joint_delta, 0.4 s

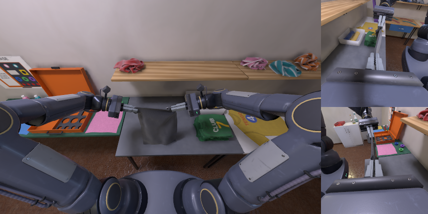R joints -8 16 -15 110 57 71 -122, 416 -68 357, 4 93 -37, 100 -4 0, 4. L joints 7 13 -9 109 51 74 -122, 416 133 348, 11 -91 -40, -99 -12 0, 3. Torso joints 522. Base. Head 0 48. Camera 51 0 774, 67 0 -74, 0 -100 0

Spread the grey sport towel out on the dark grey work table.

R498610483445546394472496 L476615467448551384477497 B500500500 E501500
